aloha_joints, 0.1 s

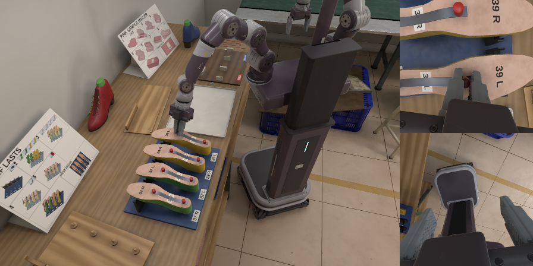R joints -11 -19 35 109 0 55 11, 321 -136 1111, 0 0 -100, 0 -100 0, 94. L joints 108 26 19 97 -28 20 51, -124 629 1000, -26 28 -93, 72 70 1, 13. Torso joints 745. Base. Camera -980 711 1946, 65 -13 -75, -25 -97 -4
[1.893, 0.445, 0.340, 1.694, -0.486, 0.343, 0.886, 0.14, -0.199, -0.330, 0.607, 1.906, 0.000, 0.959, 0.199, 1.00, 0.745, 0.000, 0.000, 0.000]

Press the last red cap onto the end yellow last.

[1.890, 0.460, 0.354, 1.685, -0.506, 0.331, 0.910, 0.00, -0.204, -0.329, 0.606, 1.905, -0.001, 0.961, 0.205, 1.00, 0.744, 0.000, 0.000, 0.000]
